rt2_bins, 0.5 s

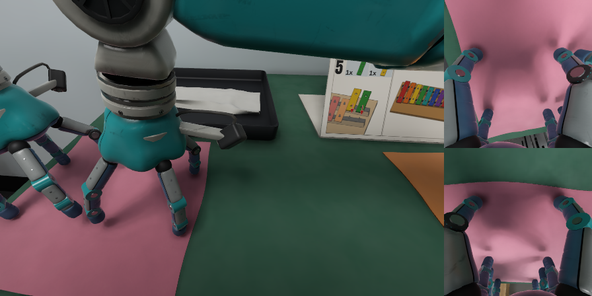R 317 109 20, 1 16 -99, -70 70 11, 118, tips 0 -66 123, 65 0 123, 0 66 123, -65 0 124. L 322 232 21, 0 -18 -98, 69 -71 13, 118, tips 0 66 123, 65 0 123, 0 -66 123, -66 0 123. Base. Head 4 40. Camera 161 6 226, 76 5 -64, 7 -100 0

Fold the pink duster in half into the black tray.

0 127 128 125 129 127 128 17 128 128 129 128 128 128 128 128 128 128 128 128 129 128 126 128 128 128 18 128 128 128 128 128 128 128 128 128 128 128 128 128 128 128 128 128
